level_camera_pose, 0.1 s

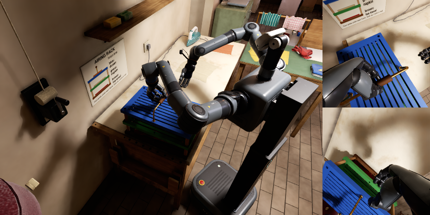R 126 785 1066, -45 21 -87, 0 97 23, 40, tips 17 18 124, 26 75 125, 6 75 124, -15 75 121. L 13 741 866, 67 74 -2, 68 -63 -38, 14, tips 17 -29 124, 25 -59 125, 6 -59 124, -14 -58 121. Base. Camera 1885, 0 69 73, 100 0 0
R532696516455521413500597523040t500500500i500500500m500500500r500500500 L503685467567574498568437462014t500500500i500500500m500500500r500500500 B500500500

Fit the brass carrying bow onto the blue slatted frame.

R532696517r500499500 L503685467567574498568437462011t500501500i500499500m500499500r500499500
